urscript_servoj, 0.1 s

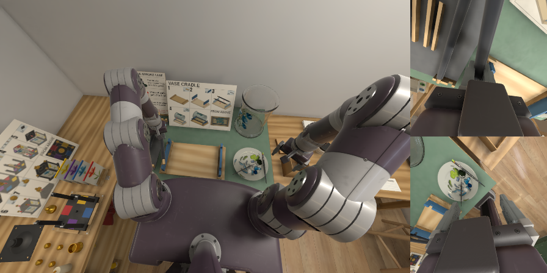R joints 30 1 40 118 0 21 10, 290 -320 252, 0 0 -100, -64 -77 0, 94. L joints 18 60 5 102 -2 13 3, 435 311 96, 0 1 -100, 32 -95 -1, 21. Torso joints 835. Base. Head 6 60. Camera 8 7 894, 49 5 -87, 10 -100 0
servoj([0.5215, 0.0143, 0.6935, 2.0617, 0.0031, 0.3701, 0.1707]) # right
rq_move(0) # right
servoj([0.3112, 1.0418, 0.0896, 1.7736, -0.0345, 0.2329, 0.0447]) # left
rq_move(198) # left
set_torso([0.835])
set_base([0.000, 0.000, 0.0000])
set_head([0.0991, 1.0500])

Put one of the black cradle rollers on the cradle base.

servoj([0.5227, 0.0138, 0.6937, 2.0623, 0.0054, 0.3697, 0.1673]) # right
servoj([0.2503, 1.0229, 0.1093, 1.8072, -0.0001, 0.2015, 0.2380]) # left
rq_move(255) # left
set_head([0.0987, 1.0483])
